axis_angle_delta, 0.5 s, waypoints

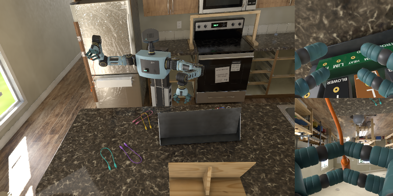R 481 -370 483, 79 22 -58, -26 96 0, 0, tips 19 -4 108, 19 5 108, -19 4 105, -19 -6 105. L 488 430 221, -1 0 -100, -15 99 0, 35, tips 19 26 110, 19 -26 110, -19 -26 111, -19 25 110. Base. Camera 1778 836 1146, -74 -40 -54, -43 90 -8

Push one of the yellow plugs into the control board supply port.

right position: -0.2 0.8 0.3; rotation: -0.98 -0.18 -0.05 0.3; gripper: 0.1; thumb: 0.0 1.2 -1.1; index: 0.0 -1.9 -1.8; middle: 0.0 -1.3 -1.2; ring: 0.0 1.4 -1.2
left position: -0.2 0.6 -0.2; rotation: -0.97 -0.24 0.05 0.3; gripper: 3.5; thumb: 0.0 0.1 -0.1; index: 0.0 0.0 0.0; middle: 0.0 0.1 0.0; ring: 0.0 0.1 0.0
base: 0.4 -1.4 -0.4
